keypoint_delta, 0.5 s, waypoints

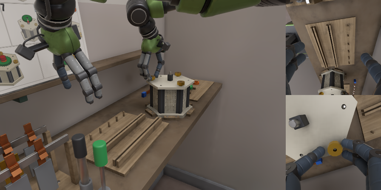R 30 209 742, -2 100 -3, -73 -4 -68, 29, tips 0 -24 145, 12 22 146, -12 22 146. L -150 149 431, 15 98 15, -72 0 69, 99, tips 0 59 146, 12 -58 147, -12 -57 147. Base. Camera 351, -1 36 93, 100 3 0

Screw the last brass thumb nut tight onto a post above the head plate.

R493499500450501515567501486t500501500i500500500m500500500 L500500500497500503503500497t500500500i500500500m500500500 B500500500
